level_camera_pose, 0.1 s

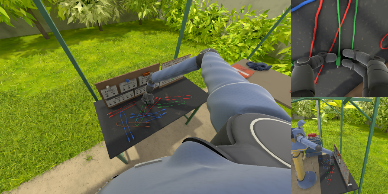R 16 906 689, -10 99 4, -94 -11 34, 14, tips 0 -19 159, 15 17 160, -15 17 160. Base. Head -23 49. Camera 912, 0 76 65, 100 0 0
R504727422490599504406489534014t500500500i500500500m500500500 B500500500 E500500

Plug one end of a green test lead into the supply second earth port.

R504727422490599504406489534007t500504500i500495500m500495500
